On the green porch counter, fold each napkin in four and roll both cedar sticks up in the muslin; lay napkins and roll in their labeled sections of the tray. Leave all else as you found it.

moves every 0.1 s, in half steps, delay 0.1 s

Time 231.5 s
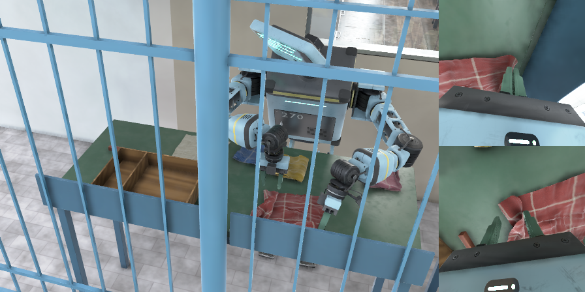C535 R548777582501600500597499474049e490732633 L584780527468588464476456414002e666740589

R512508502500500500495
R523516506500500500490
R528520508
R524516508
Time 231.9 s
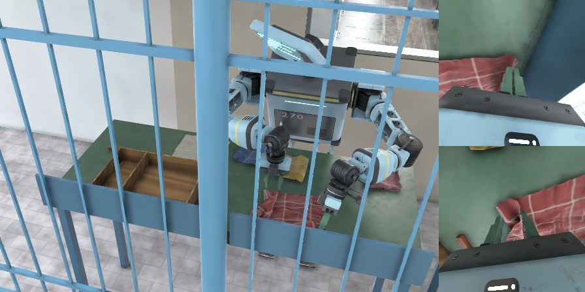C535 R551779583501600500597499474039e491733632 L584780527468588464476456414002e666740589

R515510506
hold
hold
hold
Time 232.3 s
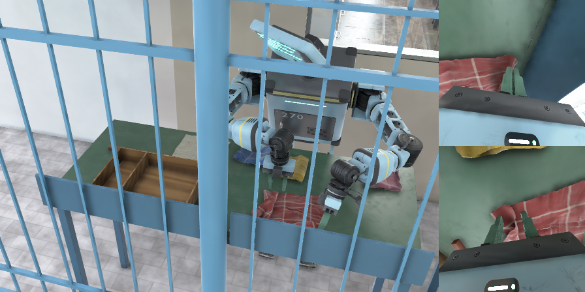C535 R554781584501600500596499474039e493735631 L584780527468588464476456414002e666740589

R496508499
R494516499
R494520499
R496522501
R498522500
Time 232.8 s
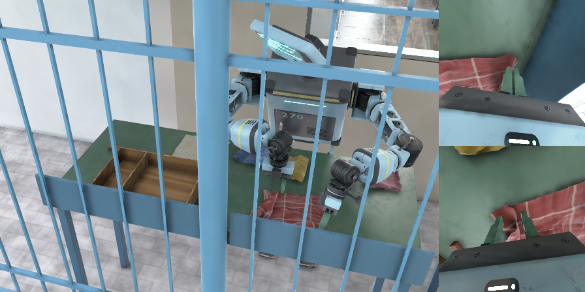C535 R553784584501600500596499474039e492736632 L584780527468588464476456414002e666740589

R500518500
R500510500
hold
hold
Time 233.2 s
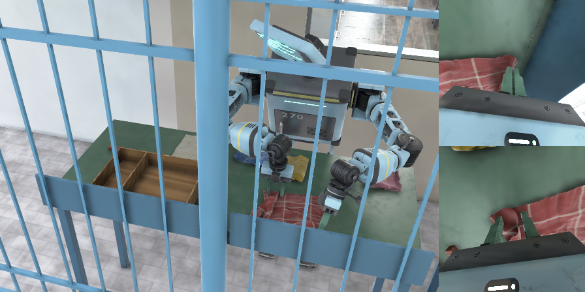C535 R553788584501600500596499474039e492738632 L585780527468588464476456414002e666740589

hold
R500502500
hold
R500504500
R500504500
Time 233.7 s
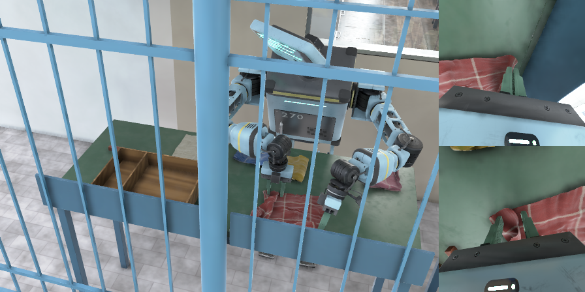C535 R553788584501600500596499474039e492739632 L585780527468588464476456414002e666740589

R500504500
R500504500
R500504500
R500504500500500500496
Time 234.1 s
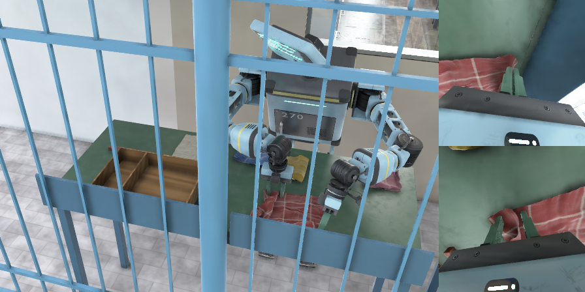C535 R553789584501600500596499474039e492739632 L585780527468588464476456414002e666740589

R498504500
R496504501500500500494
R496504501
R496504501500500500494
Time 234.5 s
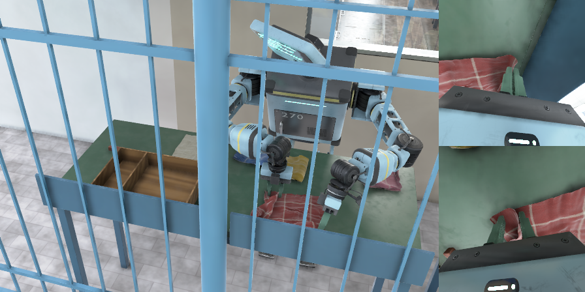C535 R552789584501600500596499474030e492739632 L585780527468588464476456414002e666740589

R494504501
R494504503500500500497
R494504503
R494504501500500500495
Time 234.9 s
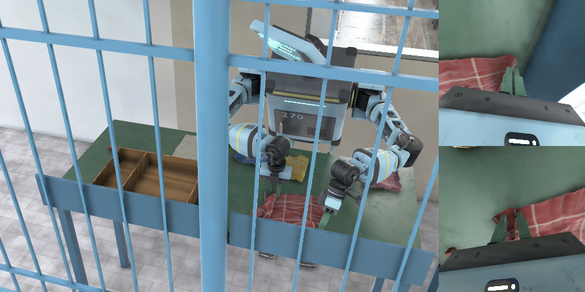C535 R551789584501600500597500474021e491739633 L585780527468588464476456414002e666740589

R494504501
R494504501500500500496
hold
R496504503500500500494
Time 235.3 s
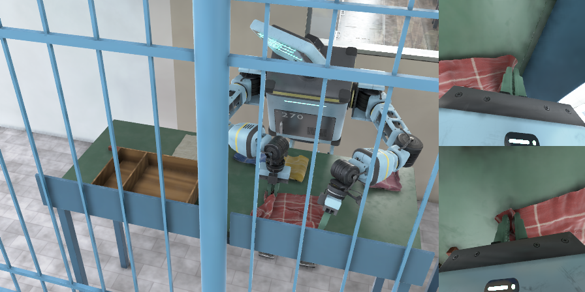C535 R550790584500600500596500474012e490739633 L585780527468588464476456414002e666740589

R492504503500500500494
R490504504
R492504501
hold
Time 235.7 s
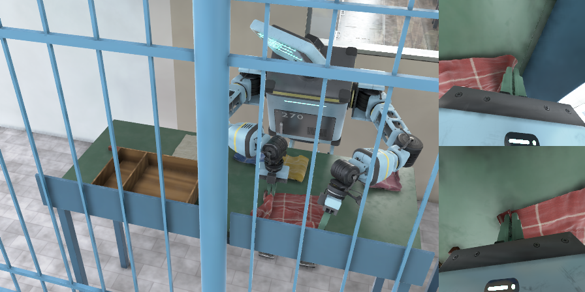C535 R549789585500600500596500474004e489740634 L585780527468588464476456414002e666740589

L500500500
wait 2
R498494500500500498500
R496486501499500496500
R494482503499500494495
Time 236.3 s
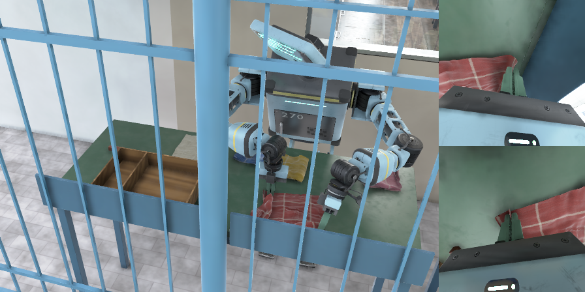C535 R548789585501600500596499474003e488740634 L585780527468588464476456414002e666740589

R492480503497500494500
R490480502496500490500
R488480504496500486500
R483484507498500484500
